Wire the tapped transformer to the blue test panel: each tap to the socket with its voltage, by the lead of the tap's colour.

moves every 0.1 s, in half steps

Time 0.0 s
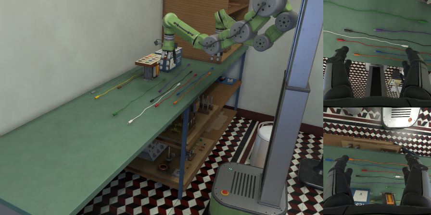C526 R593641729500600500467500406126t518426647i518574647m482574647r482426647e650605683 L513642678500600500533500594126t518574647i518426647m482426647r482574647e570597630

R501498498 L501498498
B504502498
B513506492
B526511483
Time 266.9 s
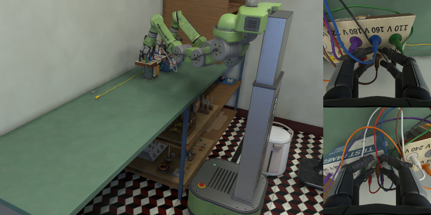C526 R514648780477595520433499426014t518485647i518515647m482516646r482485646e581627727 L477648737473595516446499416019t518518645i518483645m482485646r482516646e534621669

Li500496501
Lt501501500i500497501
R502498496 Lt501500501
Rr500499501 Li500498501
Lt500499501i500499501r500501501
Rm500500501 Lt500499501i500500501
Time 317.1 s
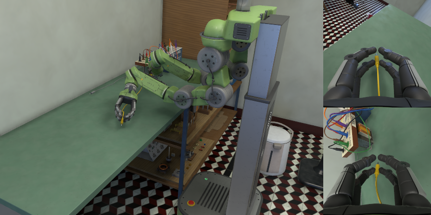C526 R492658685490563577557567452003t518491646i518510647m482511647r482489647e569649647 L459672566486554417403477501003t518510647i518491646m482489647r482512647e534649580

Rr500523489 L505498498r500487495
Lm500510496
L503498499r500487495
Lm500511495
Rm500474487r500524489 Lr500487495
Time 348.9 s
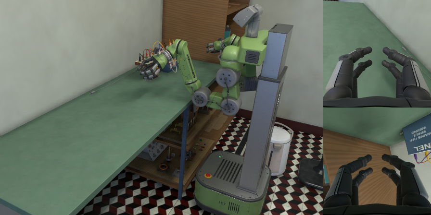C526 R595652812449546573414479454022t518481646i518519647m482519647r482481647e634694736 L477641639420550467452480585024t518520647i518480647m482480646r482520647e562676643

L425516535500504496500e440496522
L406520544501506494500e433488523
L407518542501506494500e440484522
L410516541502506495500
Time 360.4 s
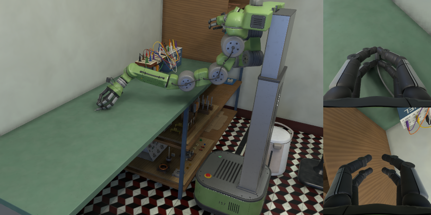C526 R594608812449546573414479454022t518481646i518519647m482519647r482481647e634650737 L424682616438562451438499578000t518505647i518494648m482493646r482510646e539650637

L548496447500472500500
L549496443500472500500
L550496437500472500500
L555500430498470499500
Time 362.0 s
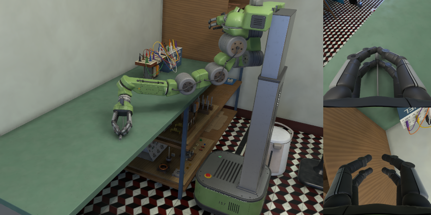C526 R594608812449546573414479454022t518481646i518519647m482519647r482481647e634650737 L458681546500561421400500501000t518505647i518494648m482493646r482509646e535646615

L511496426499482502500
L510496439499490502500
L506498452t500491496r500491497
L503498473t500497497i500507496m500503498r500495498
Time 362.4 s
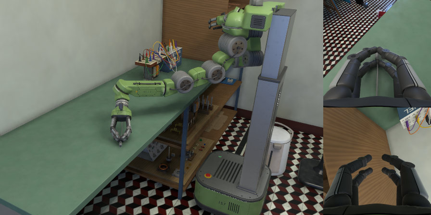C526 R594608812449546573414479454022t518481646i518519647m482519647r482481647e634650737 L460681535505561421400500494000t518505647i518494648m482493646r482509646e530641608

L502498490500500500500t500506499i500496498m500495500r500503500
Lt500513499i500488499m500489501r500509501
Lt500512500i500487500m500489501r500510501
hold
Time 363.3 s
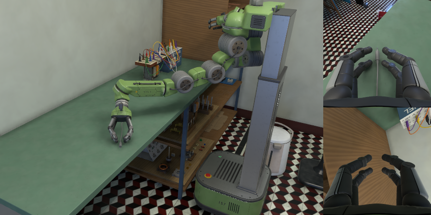C526 R594608812449546573414479454022t518481646i518519647m482519647r482481647e634650737 L460680533505562421400500494021t518519647i518481647m482481647r482519647e530640608

L500436515
L502426525
L501418531
L500416535
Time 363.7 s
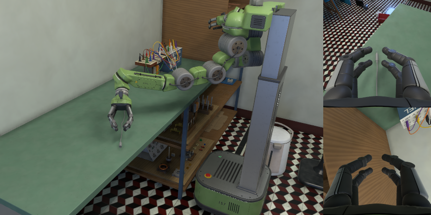C526 R594608812449546573414479454022t518481646i518519647m482519647r482481647e634650737 L459666538504561421400500495022t518519647i518481647m482481647r482519647e530637610

L500444524
hold
hold
hold
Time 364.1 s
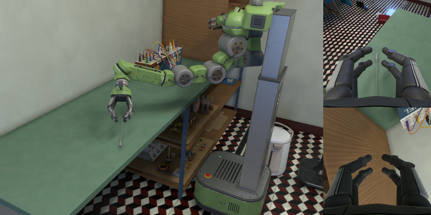C526 R594608812449546573414479454022t518481646i518519647m482519647r482481647e634650737 L459659541504561421400500494022t518519647i518481647m482481647r482519647e529634611

B500502500
B500509500
B500519500
B500529500
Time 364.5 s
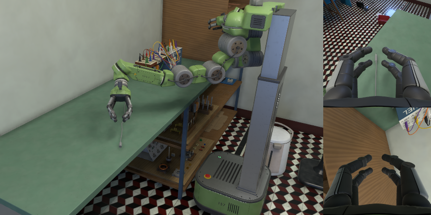C526 R593608810449546573414479454022t518481646i518519647m482519647r482481647e632650734 L458658539504561421400500494022t518519647i518481647m482481647r482519647e528634608

B499538500
B499546501
B499553501
B500558501
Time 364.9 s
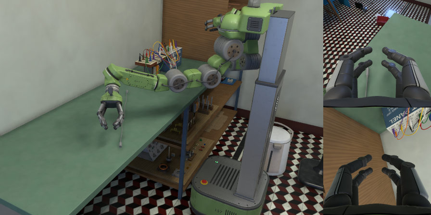C526 R584608792449546573414479453022t518481646i518519647m482519647r482481647e624650718 L450659521505561421400500494022t518519647i518481647m482481647r482519647e520634592

B499562500
B499564500
B499564500
B499563501
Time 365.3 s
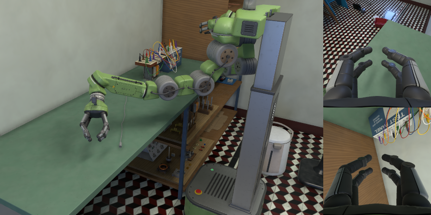C526 R572608769449546573414479453022t518481646i518519647m482519647r482481647e612650694 L438659498505561421400500494022t518519647i518481647m482481647r482519647e508634568

B499560501
B499556501
B500550500
B500542500
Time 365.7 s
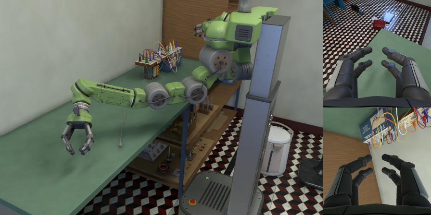C526 R561607747449546573414479453022t518481646i518519647m482519647r482481647e601650673 L427659476505562421400500494022t518519647i518481647m482481647r482519647e497634547

B500534500
B499525500
B500515500
hold
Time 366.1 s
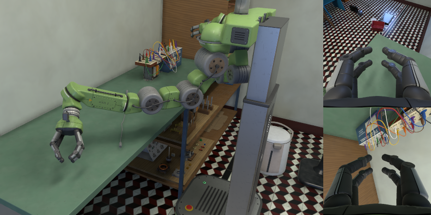C526 R556607737449546573414479453022t518481646i518519647m482519647r482481647e596650663 L422659466505562421400500494022t518519647i518481647m482481647r482519647e492634537

hold
hold
hold
hold
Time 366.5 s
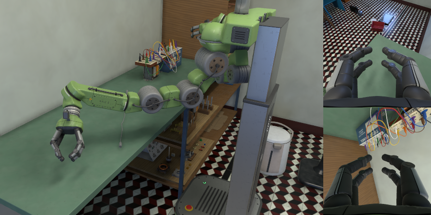C526 R556608738449546573414479453022t518481646i518519647m482519647r482481647e596650663 L422659467505561421400500494022t518519647i518481647m482481647r482519647e492634537

R459516469511492481500 L513500510
R420536445522482460500 L525496528498500499500
R399546431528478451500 L531494538496498500500
R401544432528478451500 L531492538
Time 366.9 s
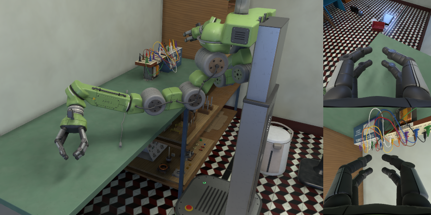C526 R542614729453548574417505444022t518481646i518519647m482519647r482481647e593652654 L426659471505560420400500494022t518519647i518481647m482481647r482519647e495638540

R401544432528476451500 L534492537
R403542433529476449500 L532492536496498498500
R411536439530474448500e481504483 L532494536
R421528445532472442500 L529494537496498498500
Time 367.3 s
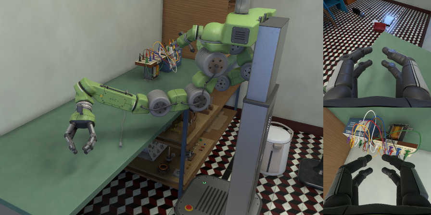C526 R524622717458549577433540438022t518481646i518519647m482519647r482481647e590653647 L431657477505559419400500493022t518519647i518481647m482481647r482519647e501641544

R437520459535470435500 L530496535
R450514469536468428500 L532496536498498499500
R460510476537466427500e474488495 L532496536497498501500
R462508477538466425500e467500496 L532496536496498500500
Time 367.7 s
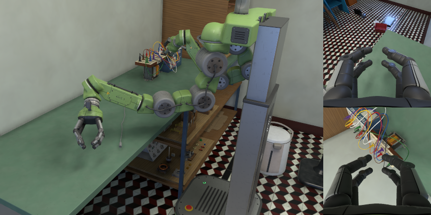C526 R510626708465547581484582445022t518481646i518519647m482519647r482481647e586650646 L438657486506557418400500493022t518519647i518481647m482481647r482519647e507644548

R461512479537466422500e472498494 L530500535e513508510
R459518480538466420500 L528502535496498498500
R458524477538466420500e477498492 L530506535
R457528474535468421500e474502490 L533508534496498498500e516512509
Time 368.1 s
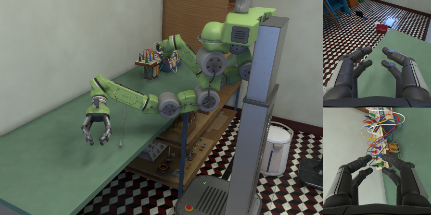C526 R502630703472543586544585472022t518481646i518519647m482519647r482481647e580650644 L444657493506555417400500492022t518519647i518481647m482481647r482519647e513647551

R450534469532472429500 L531508533
R441542465528474436500 L529508533496498500500
R430556456524478445500 L528510535
R422566450521482452500 L528512535496498498500
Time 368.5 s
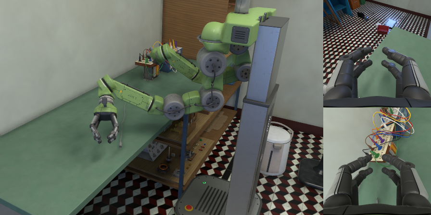C526 R489638696475537589582557499022t518481646i518519647m482519647r482481647e574649642 L450659500507553416400500491022t518519647i518481647m482481647r482519647e519650554

R417574446517484457500 L528512535496498498500
R416578443515484461500 L529512533496498498500
R416578443514486463500 L529512533
R416578443514486463500 L527512532497498501500
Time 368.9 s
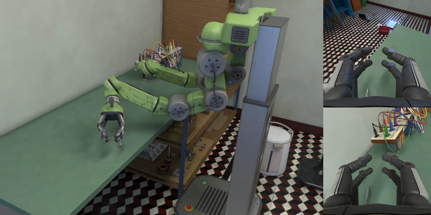C526 R473652686477534591594532512022t518481646i518519647m482519647r482481647e560648637 L455662506508551414400500491022t518519647i518481647m482481647r482519647e524652557

R417576446514486464500 L528512530496498500500
R421574447512486468500e455490484 L526510529e521496507
R431564454509488475500e425474471 L525508528498498499500
R444552464505494485500e430464475 L524508526498498499500
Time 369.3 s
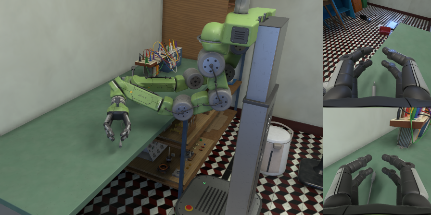C526 R454669674477529593597503523022t518481646i518519647m482519647r482481647e544643631 L460665513508549413400500490022t518519647i518481647m482481647r482519647e530652558

R468528479501496494500 L515504515
hold
hold
hold
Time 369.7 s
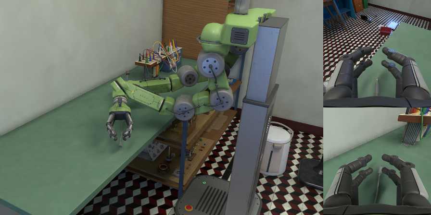C526 R450673671477529593597499525022t518481646i518519647m482519647r482481647e539640629 L462665515509548413401500490022t518519647i518481647m482481647r482519647e531653559

hold
R502500501
L502500501
L503498503
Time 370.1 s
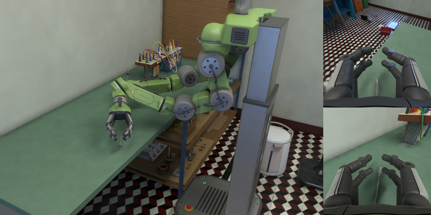C526 R450673671476530593597500525022t518481646i518519647m482519647r482481647e539640629 L462666515509549413401500490022t518519647i518481647m482481647r482519647e531653559

L503498503
hold
hold
R504514511500502500500
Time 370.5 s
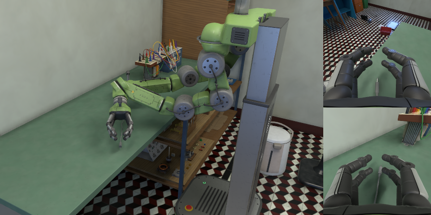C526 R450673671476530593597500525022t518481646i518519647m482519647r482481647e539640629 L462666515509549413401500490022t518519647i518481647m482481647r482519647e531653559

R505528518500504500500
R504534519500504500500
R505530513
R505522509500502500500
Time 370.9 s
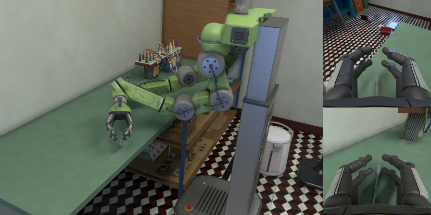C526 R450680674479529593597500522022t518481646i518519647m482519647r482481647e537641630 L462666515509549413401500490022t518519647i518481647m482481647r482519647e531653559

R505518504
R502508501
hold
hold
Rt500503500i500497500m500496500r500503500
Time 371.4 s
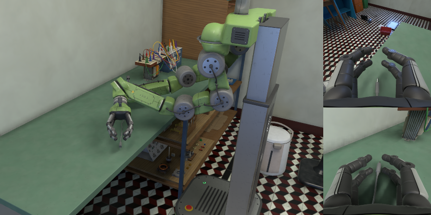C526 R450682675479529593598500522022t518481646i518519647m482519647r482481647e536641630 L462666515509549413401500490022t518519647i518481647m482481647r482519647e531653559

Rt500505500i500494500m500494500r500505500
hold
Rt500505500i500494500m500493499r500506500
Rt500505500i500494500m500493499r500507499
